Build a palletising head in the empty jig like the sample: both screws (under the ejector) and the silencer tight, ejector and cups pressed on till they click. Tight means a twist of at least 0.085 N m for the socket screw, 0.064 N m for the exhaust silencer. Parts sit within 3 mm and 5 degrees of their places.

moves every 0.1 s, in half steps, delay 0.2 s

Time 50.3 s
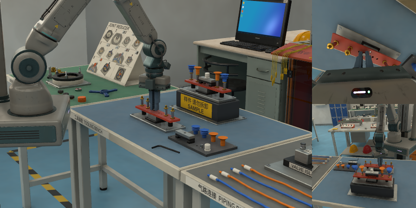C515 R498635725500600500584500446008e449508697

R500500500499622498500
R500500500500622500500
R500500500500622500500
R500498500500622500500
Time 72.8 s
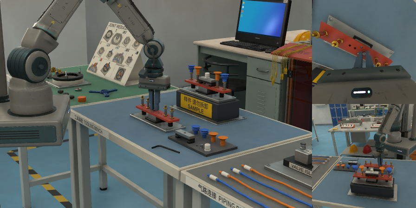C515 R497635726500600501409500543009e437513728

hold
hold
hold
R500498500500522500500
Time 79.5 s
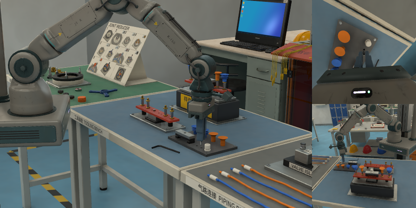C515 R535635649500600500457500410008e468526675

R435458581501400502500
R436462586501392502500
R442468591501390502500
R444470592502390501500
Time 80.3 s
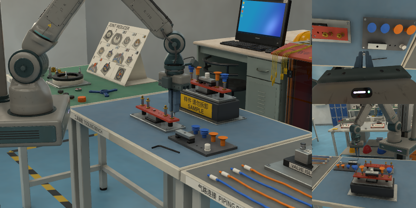C515 R513621682501600500580499440008e446505680

R465488605502390501500
R468494606502390501500
R473510604500394500500
R480526600500404500500
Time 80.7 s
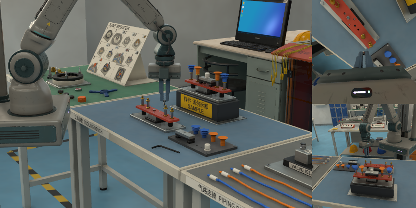C515 R505618703500600500599500512008e442502683

R489544574500438500500
R494554544502472499500
R498548515
R499536504
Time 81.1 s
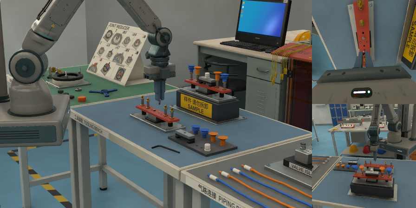C515 R502625718500600499583500556008e447506687

R500518500500502500500
hold
hold
hold
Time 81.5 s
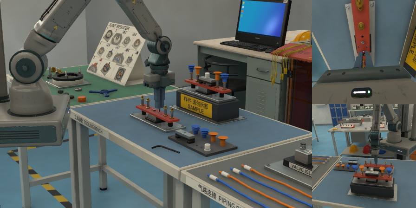C515 R502630719500600500583500556008e450508688

hold
R500500500
R498502501
R498506501
R498510499
R498510499
R498510501
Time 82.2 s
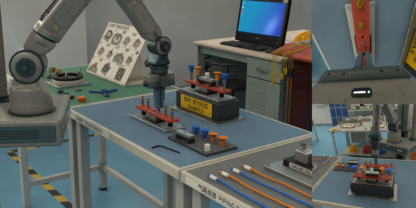C515 R502631719500600500583500556008e451508688

R498510501
R500512500
R500512500
R498512501
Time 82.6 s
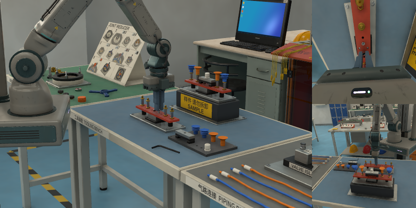C515 R502633718501600500583500555008e452509688

R500500500
hold
hold
hold
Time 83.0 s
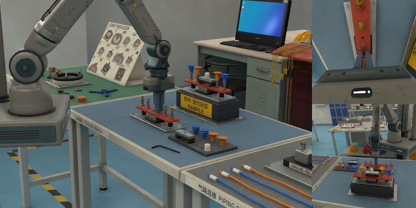C515 R502634718500600500583500556008e452509688

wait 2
R498500501500546500500
R500500500500594500500
R500500500498620501500
R500500500498622501500
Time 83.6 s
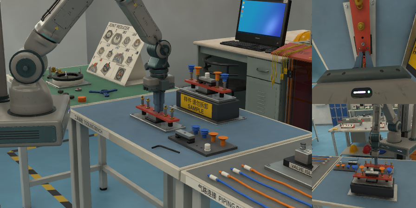C515 R502634719500600500592499539008e451509691

R499500498500622500500
R499500498500622500500
R499500498498622501500
R499498498498622501500
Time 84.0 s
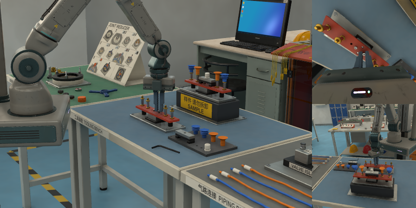C515 R502634719500600500594500467008e449508697

R499498498498622499500
R499498498499622498500
R499498498499622498500
R499498498499622498500
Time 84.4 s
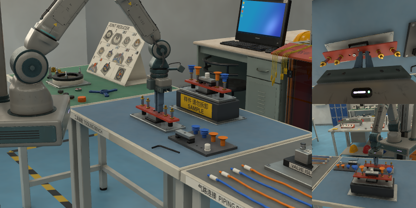C515 R502634719500600500528500404008e446509706

R499498498498622501500
R499498498498622501500
R501498498498622499500
R501498498499622498500
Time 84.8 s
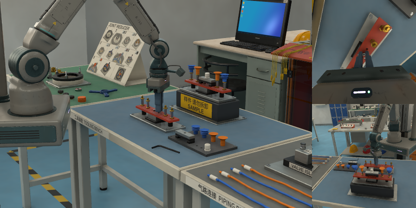C515 R502634719500600500447500415008e444510714

R501498498499622498500
R502496499499622498500e482516550
R502496499498622499500
R502496499497620497500
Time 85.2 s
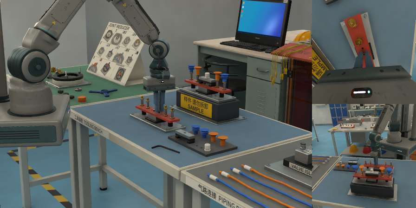C515 R502634719499600501401499484008e441513723

R501498498499620496500
R501498498499622496500
R501498498499622498500
R501496498499618498500
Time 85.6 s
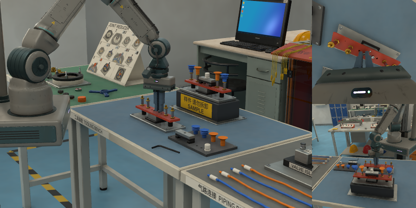C515 R501634719500600500422499562008e438517732

R501496498499596498500
R501498498499570498500
R501498498498538499500
hold
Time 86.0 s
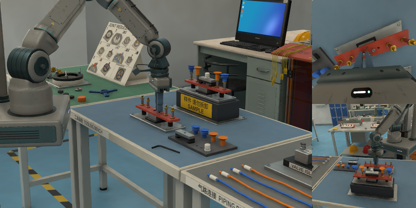C515 R501634719499600501483499599008e436521739

hold
hold
R500500500500500500500
hold
hold
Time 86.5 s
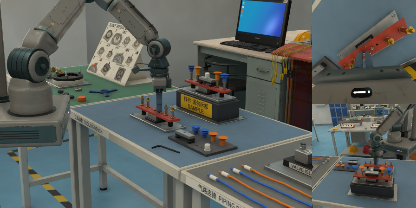C515 R501634719499600500495500600008e436522740

hold
R499498498500498500510
hold
hold
